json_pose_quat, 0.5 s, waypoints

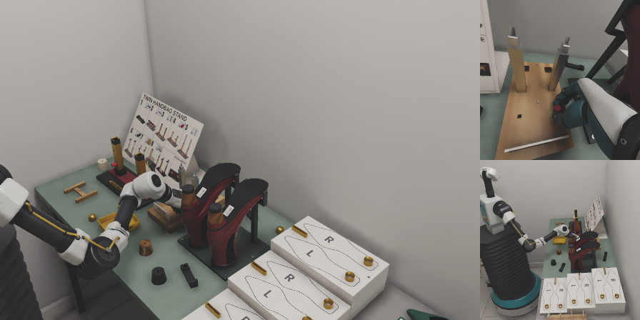R 485 -535 56, 32 12 -94, 35 -94 0, 10, tips 15 33 125, 24 58 126, 6 58 126, -10 40 66, -21 39 60. Base. Camera -808 -903 1076, 85 10 -52, 12 -99 0
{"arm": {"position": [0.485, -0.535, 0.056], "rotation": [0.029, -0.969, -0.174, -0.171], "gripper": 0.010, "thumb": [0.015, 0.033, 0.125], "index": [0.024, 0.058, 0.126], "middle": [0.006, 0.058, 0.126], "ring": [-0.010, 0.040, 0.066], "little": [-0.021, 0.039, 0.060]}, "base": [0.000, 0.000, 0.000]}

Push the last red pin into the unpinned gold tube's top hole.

{"arm": {"gripper": 0.000, "thumb": [0.016, 0.047, 0.121], "index": [0.023, 0.050, 0.123], "middle": [0.006, 0.054, 0.123], "ring": [-0.010, 0.040, 0.060], "little": [-0.021, 0.039, 0.054]}}
